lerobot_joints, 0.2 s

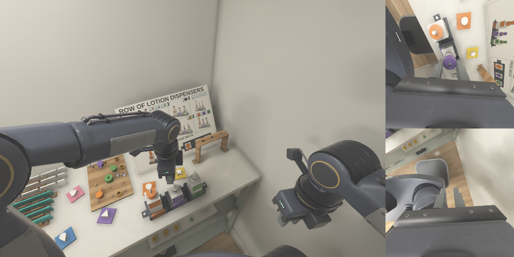R joints -14 -37 -3 132 -21 89 14, 169 -271 240, 0 0 -100, 0 -100 0, 20. L joints -38 30 -1 101 -18 62 129, 383 3 170, 0 1 -100, 99 -14 0, 32. Torso joints 529. Base. Camera 52 -16 697, 71 -12 -69, -17 -98 0
{"right_j1.pos": -14.4, "right_j2.pos": -36.5, "right_j3.pos": -2.8, "right_j4.pos": 131.9, "right_j5.pos": -21.3, "right_j6.pos": 89.2, "right_j7.pos": 13.7, "right_grip.pos": 18, "left_j1.pos": -37.9, "left_j2.pos": 30.2, "left_j3.pos": -1.2, "left_j4.pos": 101.4, "left_j5.pos": -17.7, "left_j6.pos": 62.2, "left_j7.pos": 128.7, "left_grip.pos": 29, "t1.pos": 529.1, "forward.pos": 0.0, "left.pos": 0.0, "turn_left.pos": 0.0}

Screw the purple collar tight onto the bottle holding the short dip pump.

{"right_j1.pos": -14.4, "right_j2.pos": -36.6, "right_j3.pos": -2.8, "right_j4.pos": 131.9, "right_j5.pos": -21.3, "right_j6.pos": 89.2, "right_j7.pos": 13.7, "right_grip.pos": 18, "left_j1.pos": -38.9, "left_j2.pos": 32.5, "left_j3.pos": -2.2, "left_j4.pos": 103.0, "left_j5.pos": -17.2, "left_j6.pos": 58.1, "left_j7.pos": 134.1, "left_grip.pos": 19, "t1.pos": 529.1, "forward.pos": 0.1, "left.pos": -0.1, "turn_left.pos": 0.0}
